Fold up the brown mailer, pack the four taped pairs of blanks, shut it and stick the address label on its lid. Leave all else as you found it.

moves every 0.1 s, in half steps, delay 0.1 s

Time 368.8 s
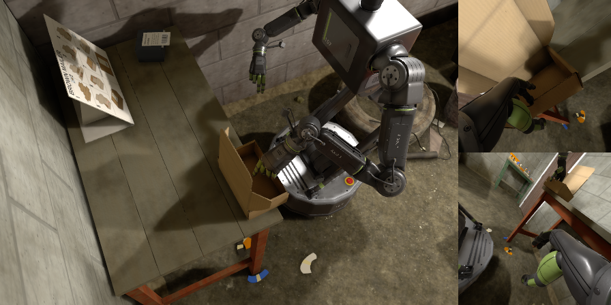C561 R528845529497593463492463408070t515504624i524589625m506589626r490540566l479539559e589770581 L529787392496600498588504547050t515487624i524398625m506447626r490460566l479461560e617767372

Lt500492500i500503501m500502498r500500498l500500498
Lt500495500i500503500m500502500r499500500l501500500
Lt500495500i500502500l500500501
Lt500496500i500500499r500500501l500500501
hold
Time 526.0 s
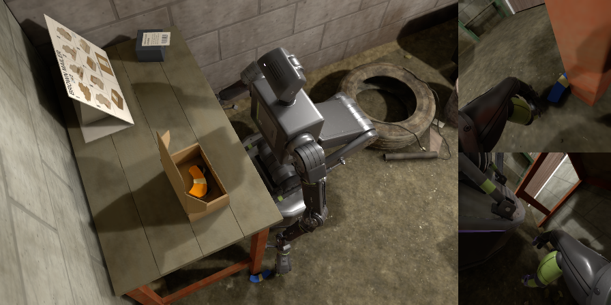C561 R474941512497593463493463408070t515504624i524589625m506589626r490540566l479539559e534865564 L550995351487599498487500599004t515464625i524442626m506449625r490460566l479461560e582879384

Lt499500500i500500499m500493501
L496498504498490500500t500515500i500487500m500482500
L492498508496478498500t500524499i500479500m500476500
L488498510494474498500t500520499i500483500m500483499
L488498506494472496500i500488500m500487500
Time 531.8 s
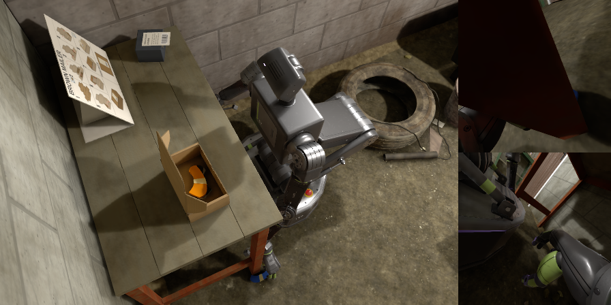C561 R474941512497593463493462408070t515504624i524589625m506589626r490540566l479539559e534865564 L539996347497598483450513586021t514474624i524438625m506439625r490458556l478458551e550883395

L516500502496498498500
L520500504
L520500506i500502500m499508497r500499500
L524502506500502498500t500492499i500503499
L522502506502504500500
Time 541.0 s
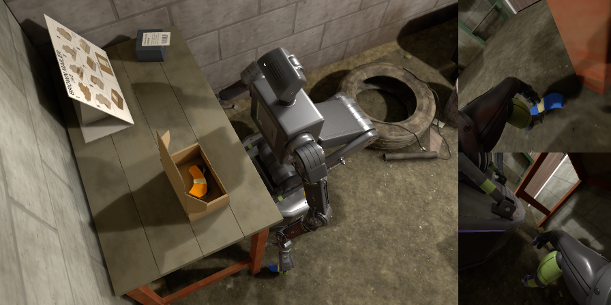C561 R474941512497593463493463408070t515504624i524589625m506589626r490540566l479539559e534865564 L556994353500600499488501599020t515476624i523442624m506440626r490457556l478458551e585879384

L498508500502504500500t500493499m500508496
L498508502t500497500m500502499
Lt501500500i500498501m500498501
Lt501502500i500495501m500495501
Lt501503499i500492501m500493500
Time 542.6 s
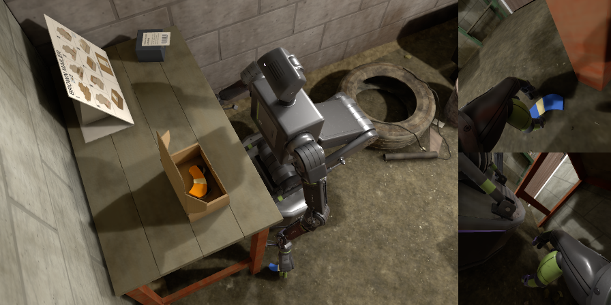C561 R474941512497593463493463408070t515504624i524589625m506589626r490540566l479539559e534865564 L556996353500600500490500599049t515485624i523421625m507421625r490459566l479461560e584879385

L496500502
L492500504500498500500
L490502506
L494502504
L498504500
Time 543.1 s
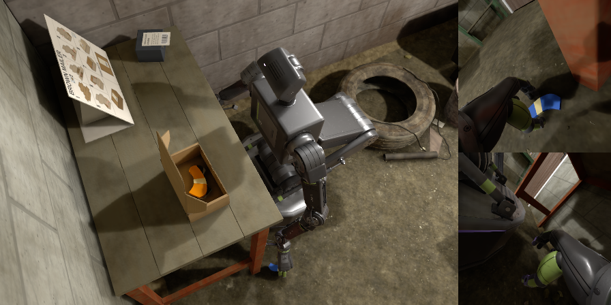C561 R474941512497593463493463408070t515504624i524589625m506589626r490540566l479539559e534865564 L554996354500600500489500599049t515485624i523421625m507421625r490460566l479461560e583880386

L500504498
L500504500
L498504500
L500500500
hold
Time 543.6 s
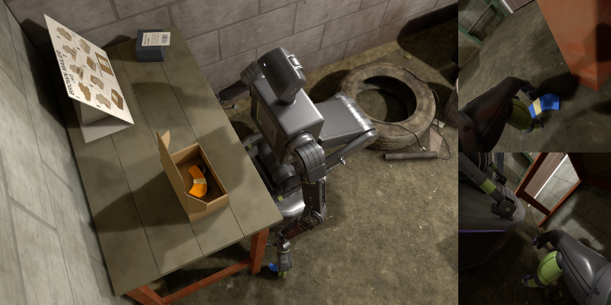C561 R474941512497593463493462408070t515504624i524589625m506589626r490540566l479539559e534865564 L554997354500600500489500599049t515485624i523422625m507422625r490460566l479461560e582880386

L500500500
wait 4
Lt500495500i500505500m500505500
hold
hold
Lt500496500i500504500m500505500
L500498500t500496500i500504500
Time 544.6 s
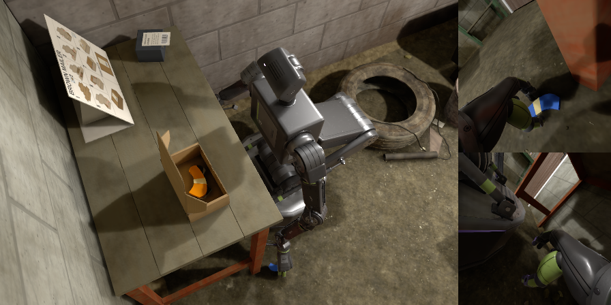C561 R474941512497593463493463408070t515504624i524589625m506589626r490540566l479539559e534865564 L554997354500600500489500599040t515481624i523426625m507427625r490460566l479461560e582880386

Lt500496500i500504500m500505500
L500500500t500496500i500504500m500505500
Lt500496500i500504500m500505500
Lt500496500i500504500m500505500
Lt500499500i500499500m499500500
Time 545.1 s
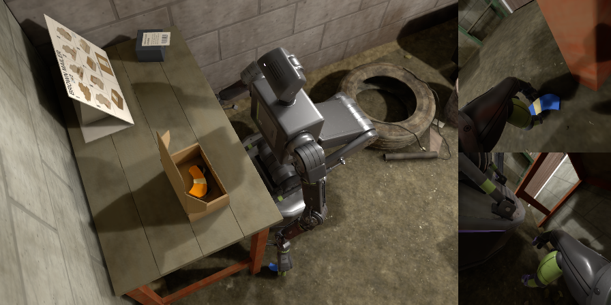C561 R474941512497593463493463408070t515504624i524589625m506589626r490540566l479539559e534865564 L554997354500600500489500599029t515477625i524431625m507434625r490460566l479461560e582880386

Lt501495499i500501500m499501499l500500499
Lt501490498i500503499m500503498r500500497l501500497
Lt501488497i499506499m500506498
Lr500500497l501499497
Li499507499r500500497l501499497
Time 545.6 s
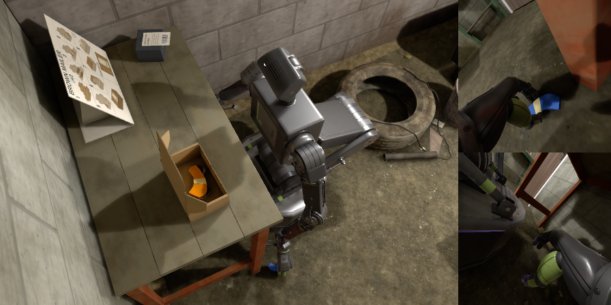C561 R474941512497593463493463408070t515504624i524589625m506589626r490540566l479539559e534865564 L554997354500600500489500599027t515475624i524432625m506434625r490460563l479461557e582880386

Lm500506498r500500497
Lr500500497l500500498
L500498500r500500497l500500498
L500490500500498500500
L500480500r500499498l500499498
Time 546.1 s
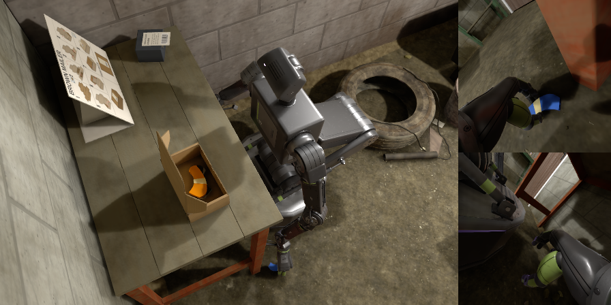C561 R474941512497593463493463408070t515504624i524589625m506589626r490540566l479539559e534865564 L554996354500600500489500599027t515475624i523432626m507434625r491460559l479460554e583880386

L500472504500502500500
L500466506500504500500
L498460508500506500500r499499499l500499499
L498460512500508500500
L498474510
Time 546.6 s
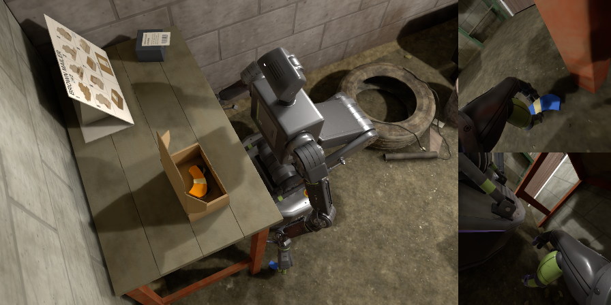C561 R474941512497593463493463408070t515504624i524589625m506589626r490540566l479539559e534865564 L554987356500600500492500600027t515475624i523432626m507434625r490459557l479459552e593875381

Lr500499499
hold
hold
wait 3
L498500498
hold
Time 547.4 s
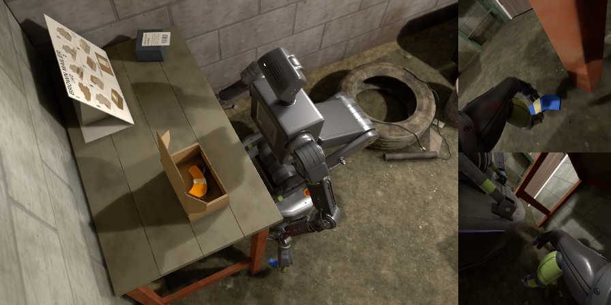C561 R474941512497593463493463408070t515504624i524589625m506589626r490540566l479539559e534865564 L553985357500600500493500600027t515475624i523432626m507434625r490458556l478459551e594874381

hold
L500498500
hold
L502486502500504500500
L500466506500510500500
L500452510500514500500
L500446510500514500500e532464466
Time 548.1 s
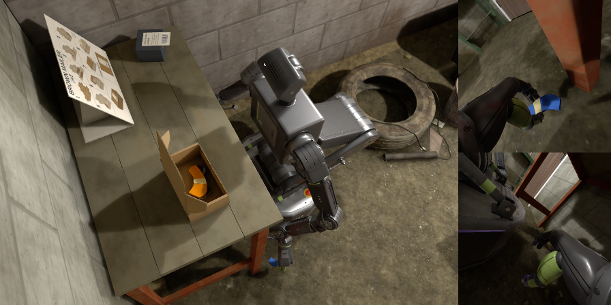C561 R474941512497593463493463408070t515504624i524589625m506589626r490540566l479539559e534865564 L553980357500600500498500600027t515475624i523432626m507434625r490458556l478459551e598870377

L502446510500514500500
L500446512502516500500
L500460510502512500500
L500482504
L498496500
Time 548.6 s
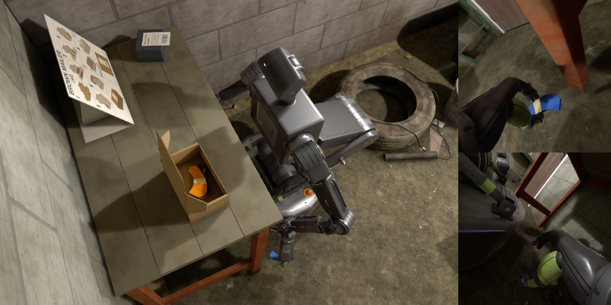C561 R474941512497593463493463408070t515504624i524589625m506589626r490540566l479539559e534865564 L553968360500600500510500599027t515475624i523432626m507434625r490458556l478459551e604863371

hold
hold
B496499500
B485498500
B469496500
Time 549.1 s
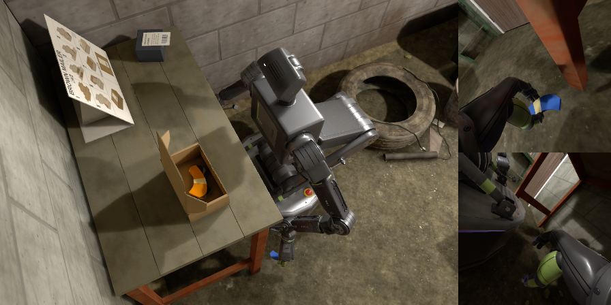C561 R476941513497593463493463407070t515504624i524589625m506589626r490540566l479539559e536865566 L555968361500600500510500599027t515475624i523432626m507434625r490458556l478459551e606863372

B456494500
B449492500
B449492499
B455494499
B467496500
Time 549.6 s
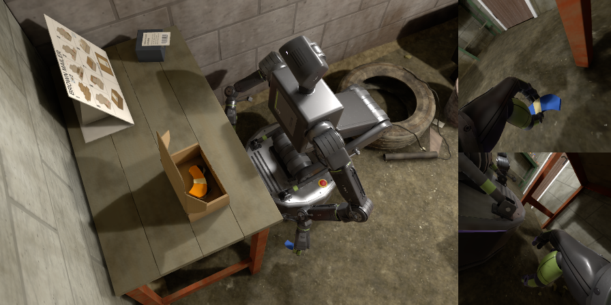C561 R498941528497593462493462408070t515504624i524589625m506589626r490540566l479539559e557865580 L577968376499600500510500599027t515475624i523432626m507434625r490458556l478459551e628863387

B483498500
hold
hold
hold
hold
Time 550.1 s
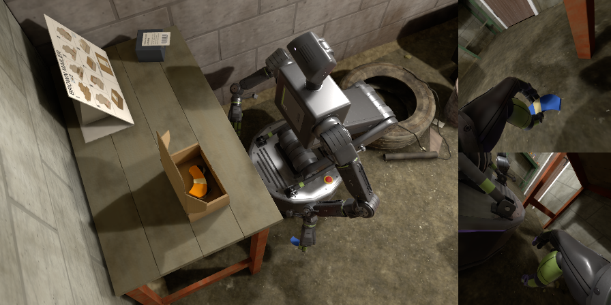C561 R501941530497593463493463408070t515504624i524589625m506589626r490540566l479539559e561865582 L580968378500600500510500599027t515475624i523432626m507434625r490458556l478459551e631863389

L502498500
hold
hold
hold
R500496500 L500496500
R500490500e502490500 L500490500e500490500
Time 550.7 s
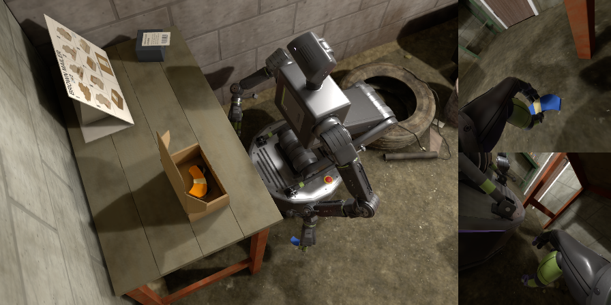C561 R501941530497593463493462408070t515504624i524589625m506589626r490540566l479539559e561865583 L580967378500600500510500599027t515475624i523432626m507434625r490458556l478459551e631862389

R498482500e500480500 L500480500e500480500
R498472500e500472498 L500472500e500472502
R500464500e500464500 L500464500e500464502
R500456500e502456502 L500456500t500489498i499506498m500505499r500499499e502458500
R500450500e504454504 L500450500e504454496
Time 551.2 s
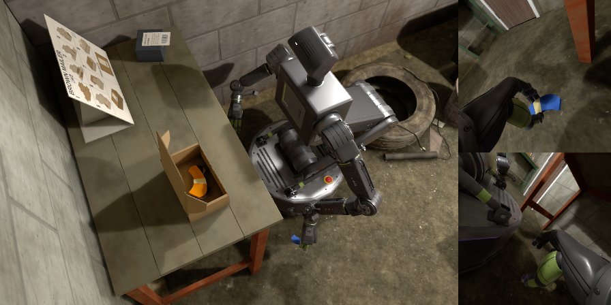C561 R501932530497593463493463408070t515504624i524589625m506589626r490540566l479539559e561856583 L580959378500600500510500599027t515475624i523432626m507434625r490458556l478459551e631854389

R500450500e504456504 L500450500e504454496
R498456500e502458500 L500456500e502458498
R498456500e500458500 L500456500e500458500
R500456498e502458500 L498456500e500458500
R500460498e500458500 L500460500e500460500
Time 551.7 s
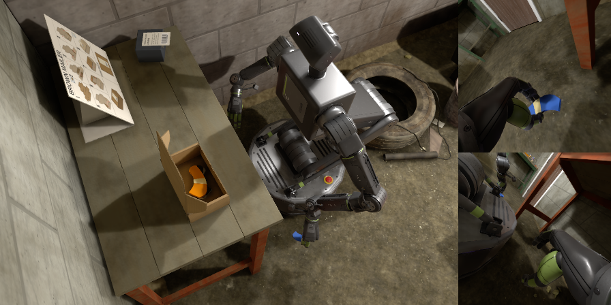C561 R501919530497593463493463408070t515504624i524589625m506589626r490540566l479539559e561844583 L580946378500600500510500599027t514475624i523433625m507434625r490457556l478459551e632842388

R500460500e500460500 L500460500e500460500
R498460500e500460498 L500460500e500460500
R500458500e502460500 L500458500e500458500
R500460500e502460500 L498460500e500460500
R500462500e500460500 L500462500e500462502
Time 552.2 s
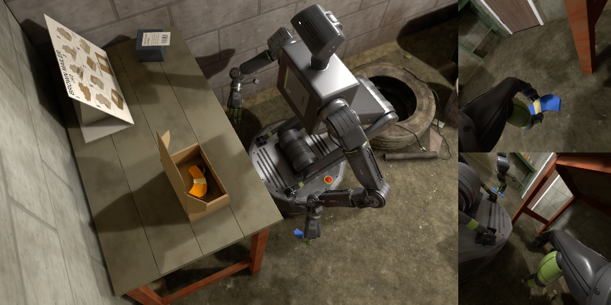C561 R501908530497593463493463408070t515504624i524589625m506589626r490540566l479539559e562833583 L580935378500600500510500599027t514475624i523433625m507434625r490457556l478459551e632831388

R498460500e500460500 L500460500e502460500
R498460500e500460500 L500458500e502460500
R500462498e500462498 L498462498e500462500
R500460498e502460500 L500462500e500460500
R498458500e502460500 L500458500e500460500
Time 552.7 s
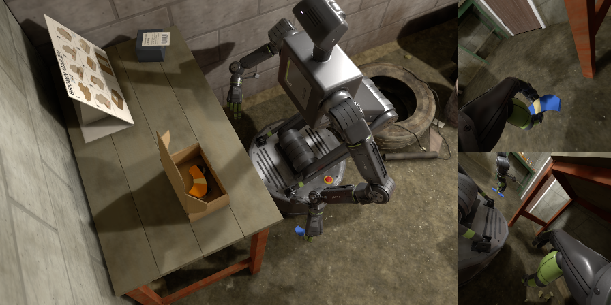C561 R501897530497593463493463408070t515504624i524589625m506589626r490540566l479539559e561823583 L580925378500600500510500599027t514475624i523433625m507434625r490457556l478459551e632820388

R498460500e500460500 L500458500e502458500
R500462500e500460500 L498462500e500460502
R500460500e500460500 L498460500e500460502
R500458500e502458500 L500458500e500458500
R498458500e502458500 L500456500e502458498
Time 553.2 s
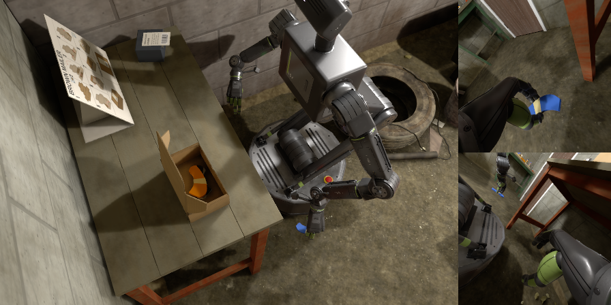C561 R501886530497593463493463408070t515504624i524589625m506589626r490540566l479539559e561811583 L580913378500600500510500599027t514475624i523433625m507434625r490457556l478459551e632809388

R498460500e500460500 L500460498t502489498e500460500
R498464500e500462498 L500464498e498462502
R500470498e498464494 L498470500e496466506
R500480498e498474496 L498478502e496476506
R500490500e500486498 L500488500
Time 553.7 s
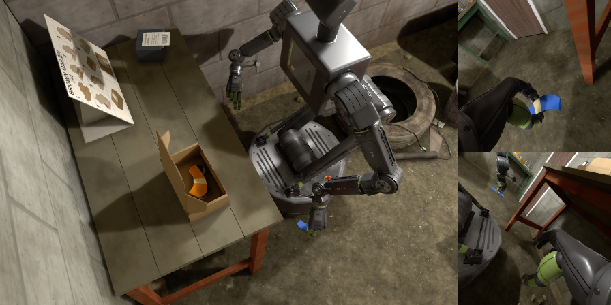C561 R501878530497593463493463408070t515504624i524589625m506589626r490540566l479539559e561802582 L580905378500600500510500599027t515475625i523433625m507435625r490457556l478459551e631799389

hold
hold
L498498500
R498496500
hold
L494482492502506496500
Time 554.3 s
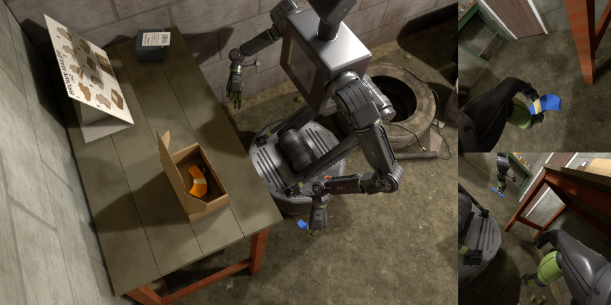C561 R501877530497593463493463408070t515504624i524589625m506589626r490540566l479539559e561801582 L580904378500600500510500599027t515475625i523433625m507435625r490457556l478459551e631799389

L486454482508518488500
L480436476512528482500
L476432476512530480500
L478432482512530480500
L478430484512530480500
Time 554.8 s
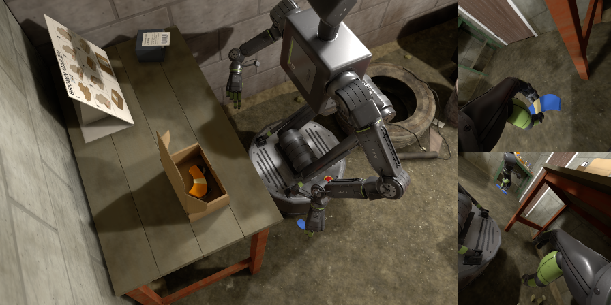C561 R501877530497593463493463408070t515504624i524589625m506589626r490540566l479539559e561801582 L576891374514599507530489595027t515475625i523433625m507435625r490457556l478459551e630786375

L480430486512530480500
L480430486512530480500
L482430490512530480500
L484432492512530480500i500505499m499506498
L488432494514530482500
